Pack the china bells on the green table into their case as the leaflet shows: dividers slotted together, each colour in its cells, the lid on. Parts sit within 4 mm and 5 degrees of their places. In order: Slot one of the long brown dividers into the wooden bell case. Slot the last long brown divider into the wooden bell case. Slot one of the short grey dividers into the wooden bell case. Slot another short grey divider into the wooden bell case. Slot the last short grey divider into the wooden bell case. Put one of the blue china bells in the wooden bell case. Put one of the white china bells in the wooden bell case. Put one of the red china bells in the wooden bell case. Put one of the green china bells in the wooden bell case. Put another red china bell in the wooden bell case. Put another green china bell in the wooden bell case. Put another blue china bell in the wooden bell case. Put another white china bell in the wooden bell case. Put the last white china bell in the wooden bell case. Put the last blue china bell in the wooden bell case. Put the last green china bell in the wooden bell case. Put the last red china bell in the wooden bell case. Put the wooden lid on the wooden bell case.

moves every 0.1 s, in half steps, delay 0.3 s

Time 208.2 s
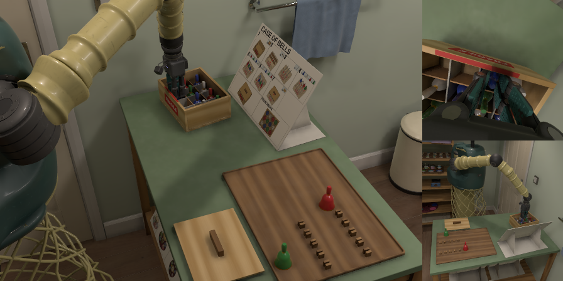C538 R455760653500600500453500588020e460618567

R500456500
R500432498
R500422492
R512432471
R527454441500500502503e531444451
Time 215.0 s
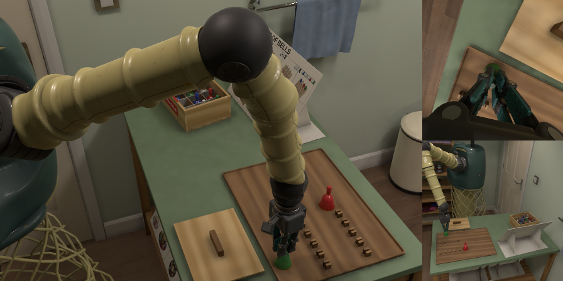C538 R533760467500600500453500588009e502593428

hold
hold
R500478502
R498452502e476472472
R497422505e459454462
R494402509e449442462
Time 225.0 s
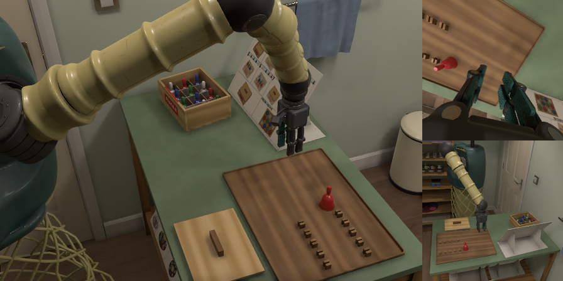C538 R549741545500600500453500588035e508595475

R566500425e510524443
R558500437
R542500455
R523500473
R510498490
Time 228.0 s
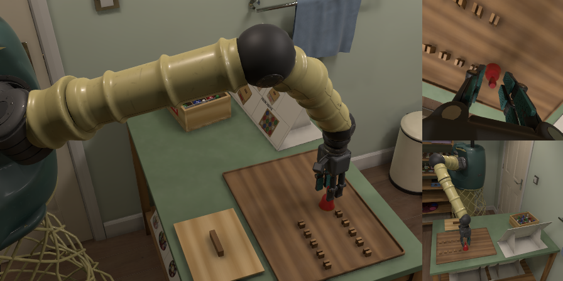C538 R572761519500600500453500588038e516615458

R500498500500500500497
hold
hold
hold
R498478502
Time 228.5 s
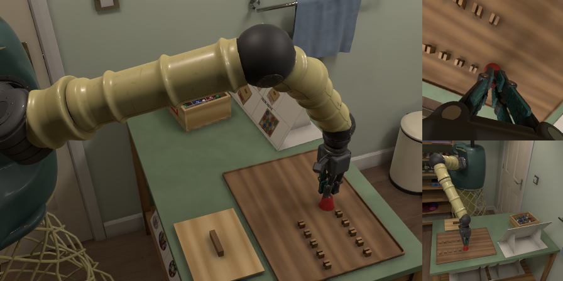C538 R572760519500600500453500588008e516615458

R498452502
R496422503e483454475
R491402506e477444470
R474400524e475438487
R456412546e473436508
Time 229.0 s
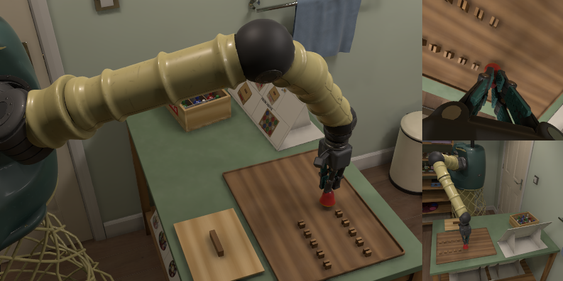C538 R572754519500600500453500588008e515612457

R440438566e476446530
R428462576e479456547
R423482582e484466559
R423492582e485472564
R421498582e484476569
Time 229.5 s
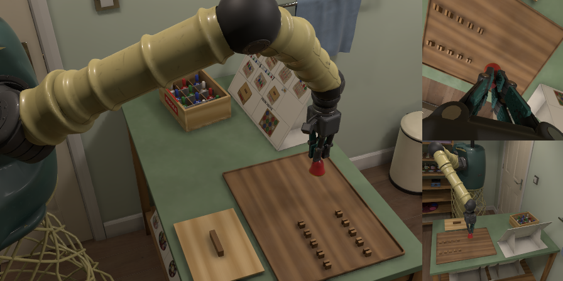C538 R562733530500600500453500588008e509596456

R421498582e484480569
R419498582e482482569
R419500582e478482572
R423500582e476484572
R421498582e476488572
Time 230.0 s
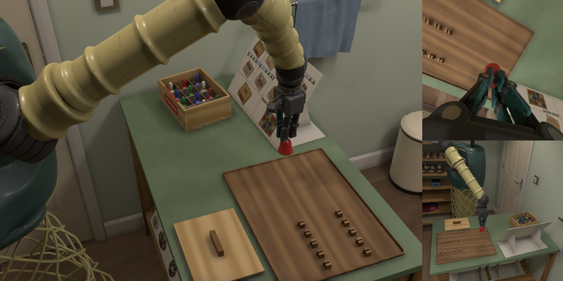C538 R539731554500600499453501588008e503587478

R421500580e474490571
R423498580e472492571
R423498580e468492572
R421498582e466494572
R421500582e466498572
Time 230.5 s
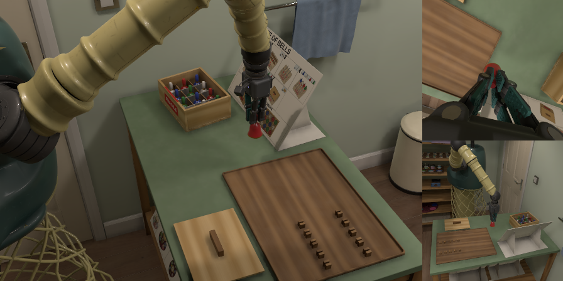C538 R520731573500600499453501588008e497584495

R423498582e464500571
R423500580e461502569
R423498580e461504567
R421498580e459504566
R423500580e459508566
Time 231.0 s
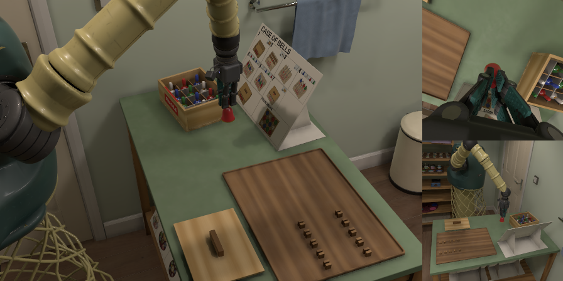C538 R497731597500600499453501588008e485583519

R423504580e459512566
R424508577e457516566
R433510569e461518557
R446512556e471518545
R466508534
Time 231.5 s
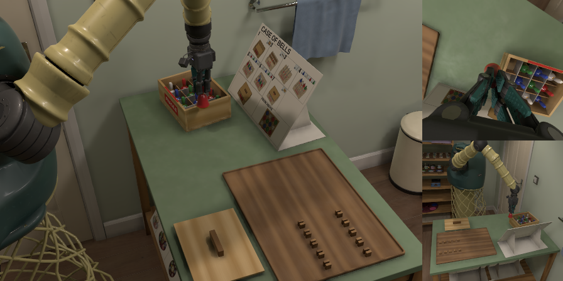C538 R478732617500600499453501588008e476585534

R483504516
R493500506
hold
hold
R500500500
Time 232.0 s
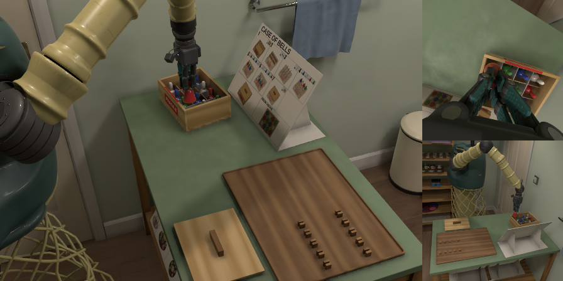C538 R468734627500600499453501588008e469589545

hold
R502502498
hold
hold
hold
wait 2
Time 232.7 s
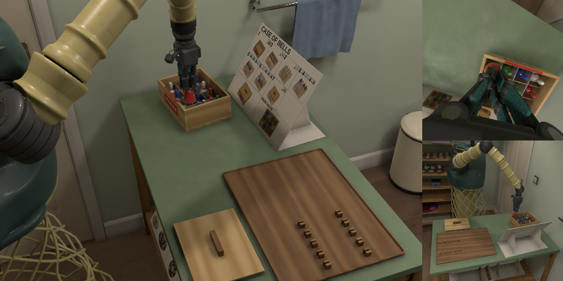C538 R468734627500600500453500588008e469589545

hold
R498516500
R498534500
R498552500
R500562500
R498564500e505544523
R498564500
R500558500
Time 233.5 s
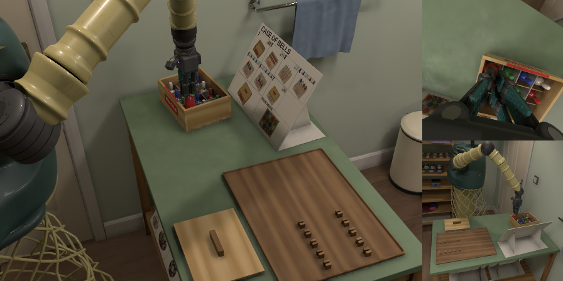C538 R468743627500600499453500588008e469593548

R500550500
R498534498
R498516500
R500506500
hold
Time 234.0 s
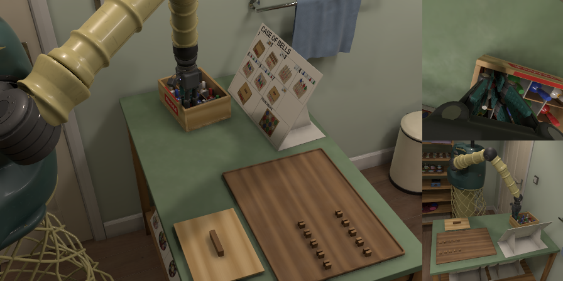C538 R468759627500600499453500588008e469605555

hold
R500504500500500500512
hold
hold
hold
hold
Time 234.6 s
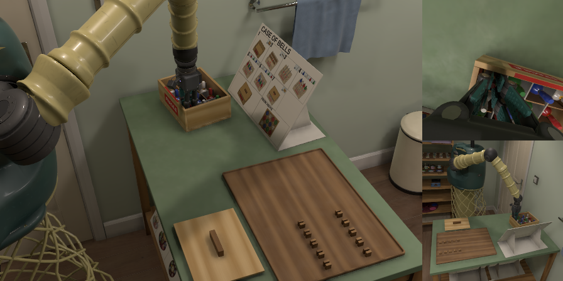C538 R468759627500600500453500588008e469606555

hold
hold
R500478498
R500456498e504470481
R500432500e504454471
R501422494e503446465
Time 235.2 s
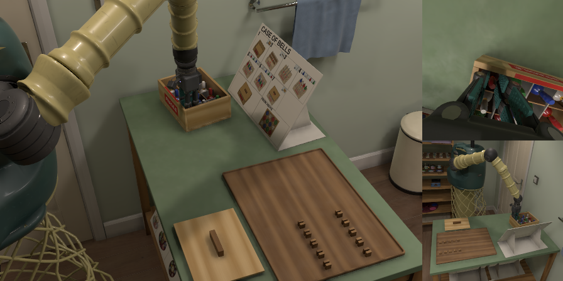C538 R468759627500600500453500588020e469606556

R505432466500492500500
R511452436500482500503
R514472409500474500500
R517486396498470500503e535462431
R516496390498470500500
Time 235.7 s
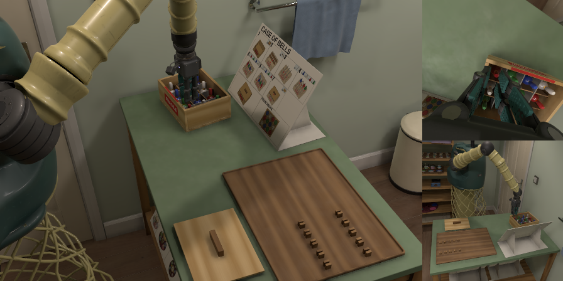C538 R469743622501600500449500586020e470594547

R516500390498470500500
R516498392500470500500
R516500392500470500503e532476430
R518500390498470500500
R518500390498470500500
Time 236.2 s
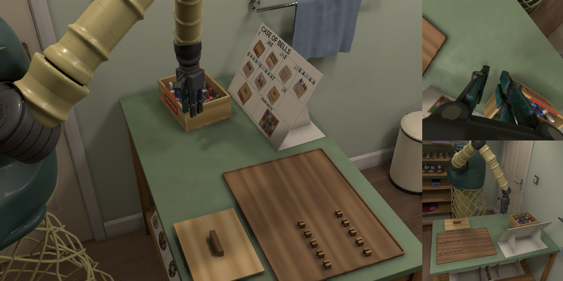C538 R473740591500600501426500567024e478580527

R516500392498470500500
R516500392498470500504e521482432
R516500390498470498500e520484430
R518500390498470498500e516484431
R518500390498470500500e514484430
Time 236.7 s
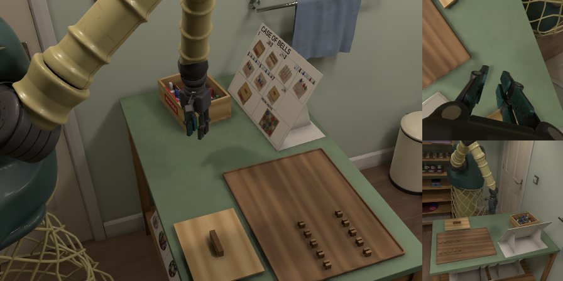C538 R477740565500600501411499546030e483575512

R516500392498472500503e512486430
R516500392498472498500e511486428
R518500392498470498500
R516500390498470500500
R516500390498470500503
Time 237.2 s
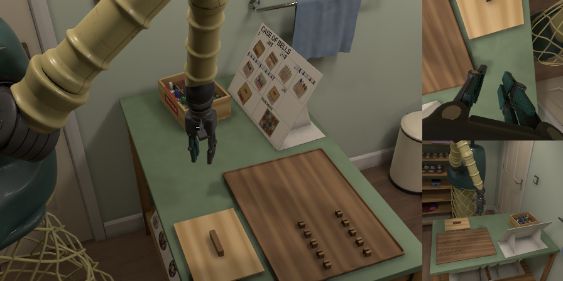C538 R482740535500600501402500520034e488571492

R518500390500470498500e500490422
R518502390500470498500e499492425
R516508390498470498500e500496433
R517514396498472498500e502504440
R515526415498478498500e513518446
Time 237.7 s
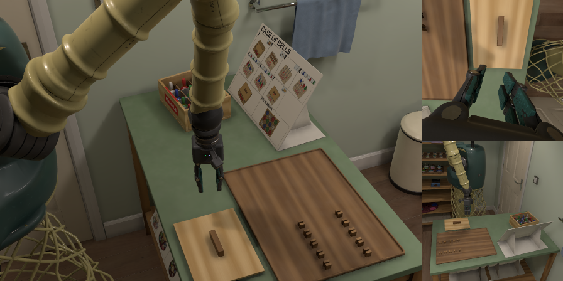C538 R486740505500600501400500491037e490568470

R512534438498484498503e524532450
R507530464496490501500e523532464
R503518487498496500500e516522478
Re507510492
R498500502
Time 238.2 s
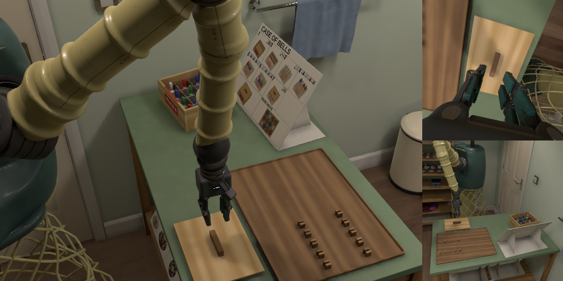C538 R489746483500600501405500470040e492571452

hold
hold
hold
R500500500
hold
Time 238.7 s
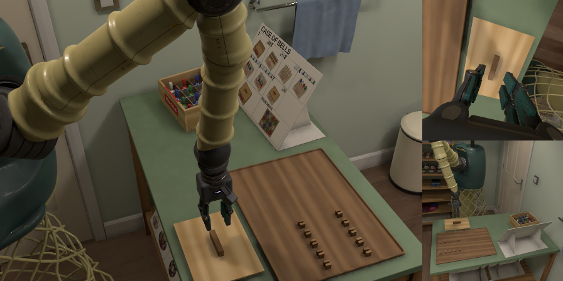C538 R490748482500600500405500469040e495574449

hold
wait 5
R498498502
hold
hold
hold
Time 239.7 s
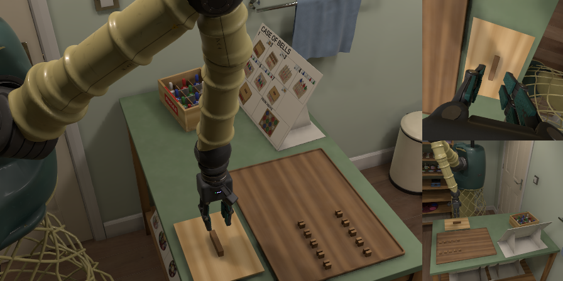C538 R490748482500600500405500469040e495574449

R498518498
R496540499
R497568496
R497586496500498500500
R497582496
R498564500500500498500
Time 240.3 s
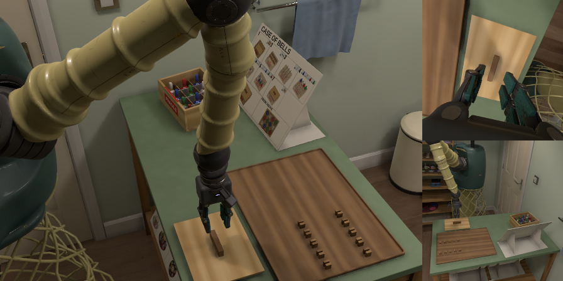C538 R489752482500600500405500469040e498580445

R496538501
R498520500
hold
hold
hold
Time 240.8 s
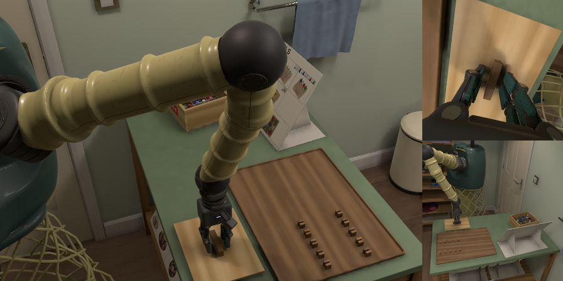C538 R489771482500600500405500469040e510605435

R498500500500500500460
hold
hold
hold
hold
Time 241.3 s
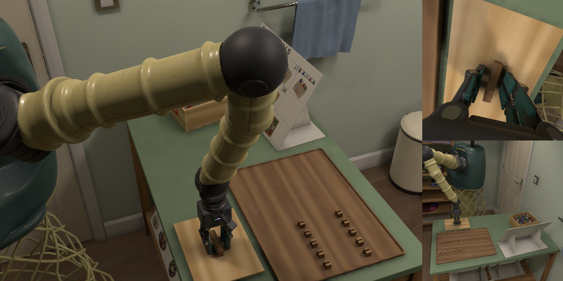C538 R489771482500600500405500469040e510605435

hold
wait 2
R498478500
R498454500
R498422502
R499400504
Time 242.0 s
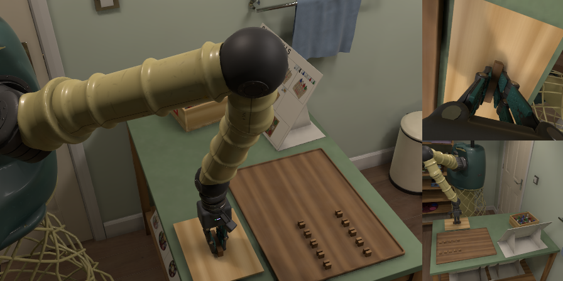C538 R489771482500600500405500469016e510605435

R497396513e431366582
R494408528e430380607
R488430560498498500500e443412618
R480454588500496500500e460446621
R477476605500496500500e478474609
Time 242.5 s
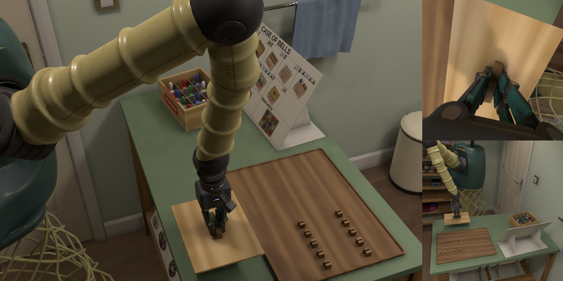C538 R489751482500600501405500469016e498580444

R476488609500496502500e489494592
R476496609502496502500e493504581
R476498609502496502500e495510573
R476498609502496500500e497512566
R476498609502496500500
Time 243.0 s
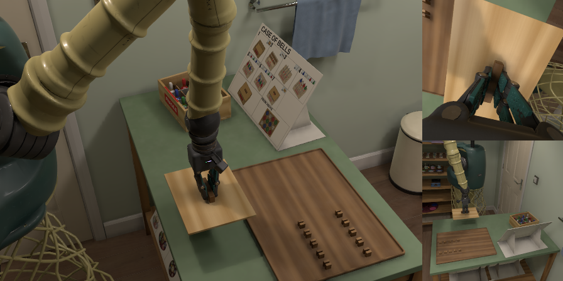C538 R484740505500600499406500467016e488567473

R476498611502496500500
R476498609502496502500e501522553
R476498609e504526548
R478498609502496500500e502526551
R476498607
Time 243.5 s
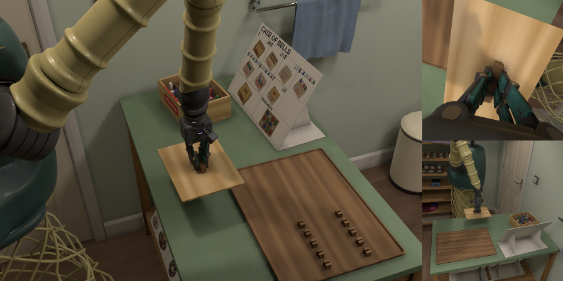C538 R478740534501600499407500463016e487570493

R476498609502496502500
R476498609
R476498607502498500500e495532554
R477498607502496500500e493534555
R476498609e492534557
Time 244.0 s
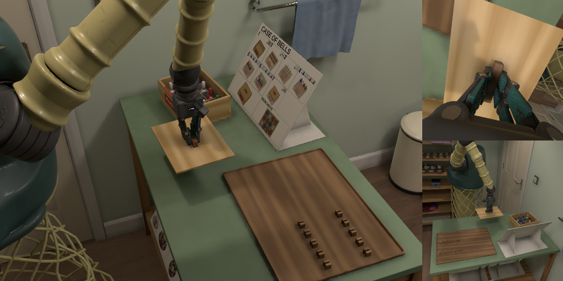C538 R471740563500600500408500460016e487577508

R476498607500496500500e490534557
R477498607e488536558
R477498607502496500500
R476498607
R476498607502496500500
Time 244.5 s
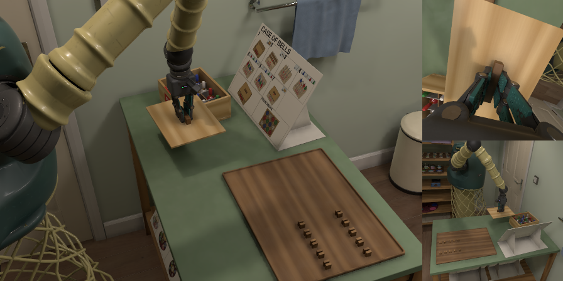C538 R465740592500600499410500457016e485586524

R477500607e481546557
R477504605502498500500
R479508603
R480510590502498500500
R483510573
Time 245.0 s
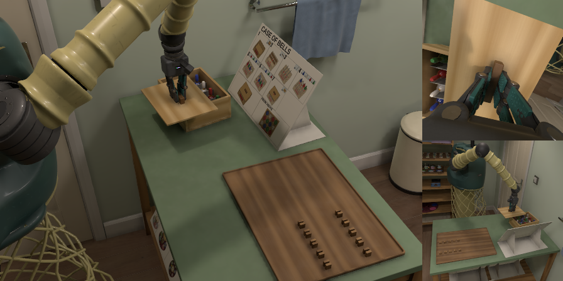C538 R459740622500600499411500454016e480597540

R491508545
R496504521
R499500506
hold
hold
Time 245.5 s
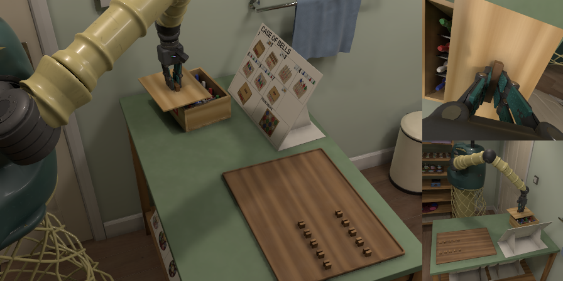C538 R454743643500600499412500453016e473608553

hold
hold
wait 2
R514498507e512514498
R530498514498500500500
R552500524496500503500
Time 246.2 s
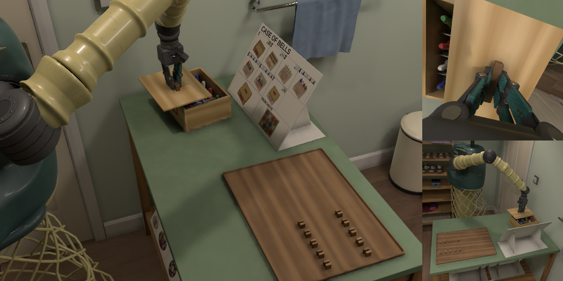C538 R454743644500600500412500453016e473608554

R564502532496500503500
R560504530496500503500
R544506524498500500500
R525506513
R511506504
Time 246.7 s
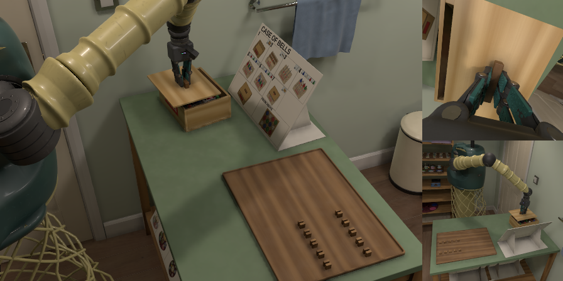C538 R464743649499600498412498453016e477616553

R502510500500500500500
R500512502
R502508508
R503502514
R502502508502500498500
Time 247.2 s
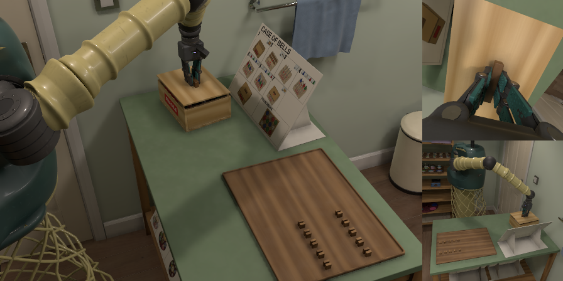C538 R470746652498600496412497453016e477621555

R500506502505500497500
R500510500507500496500e507498494
R500510500
R500506500502500500500
R500504498
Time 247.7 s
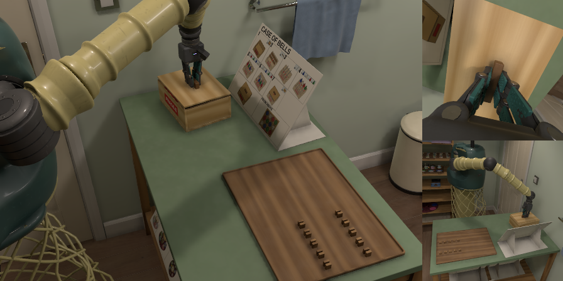C538 R471748654499600498412498453016e477622556

hold
hold
R500504498502500500524
hold
R498502500
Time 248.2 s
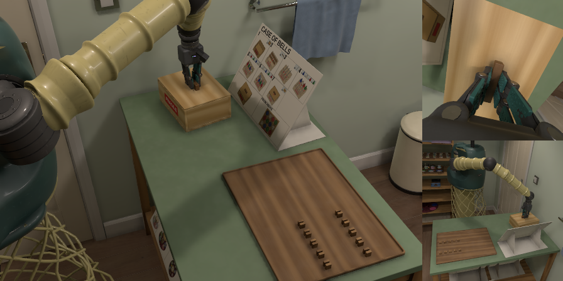C538 R471749653500600500412500453016e478622555

hold
R498488500500500500506
R500468500
R500438500500500500513
R500410500
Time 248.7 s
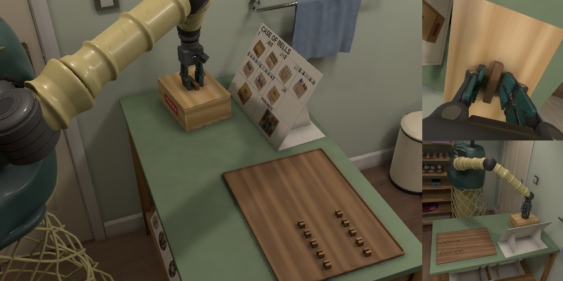C538 R471749653500600500412500453040e478622555

R500400500500500500511e501444473
R498410500e503454475
R500436500
R502462502
R498484500
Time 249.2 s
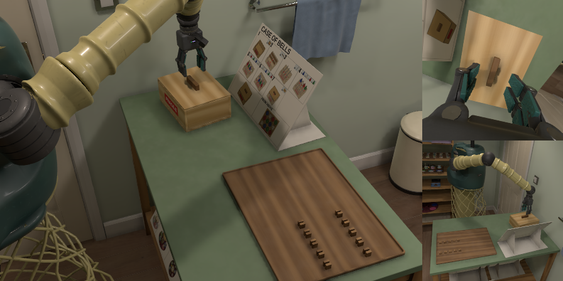C538 R470729653501600501412501453068e477609549

hold
R500498500500500500503
hold
hold
hold
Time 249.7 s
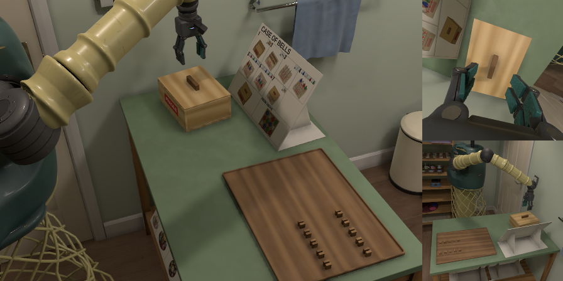C538 R471722653500600500412500453068e477606548

hold
hold
hold
hold
hold
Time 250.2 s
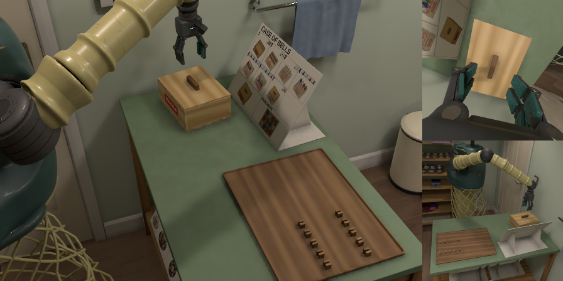C538 R471722653500600500412500453071e477606548

hold
hold
hold
hold
